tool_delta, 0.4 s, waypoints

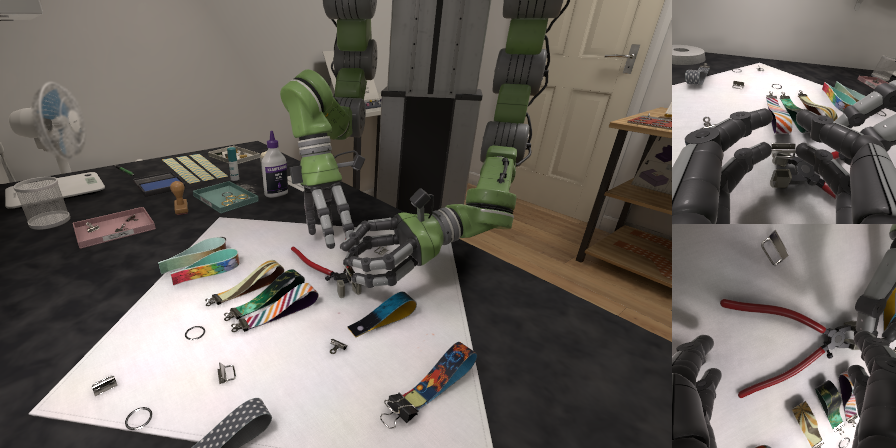R -13 354 657, 16 95 -28, 28 -31 -91, 126, tips 18 -73 146, 18 73 147, -18 73 147, -18 -73 147. L 29 341 535, -93 24 -28, -32 -15 93, 21, tips 18 18 146, 18 -19 146, -18 -20 146, -18 20 146. Base. Camera 414, 0 46 89, 100 0 0

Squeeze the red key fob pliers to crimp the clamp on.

R499494498510502448500t500500500i500500500m500501500r500500500 L500500500i500501500m500501499r500499499 B500500500
